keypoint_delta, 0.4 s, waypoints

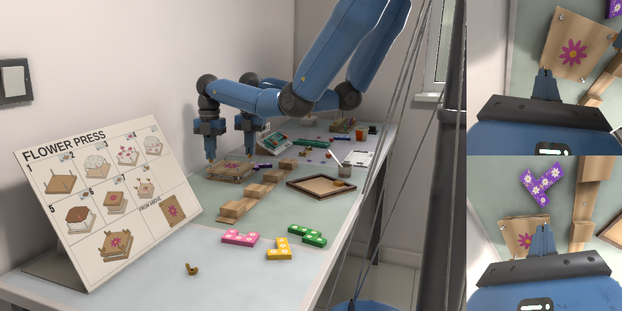R 50 361 1321, -1 100 0, 94 1 -34, 2. L -80 361 1275, 0 100 0, 94 0 -34, 2. Base. Camera 443, 0 27 96, 100 2 0

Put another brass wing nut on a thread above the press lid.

R500502500504500498496500501 L501502499496500502505500499 B500500500
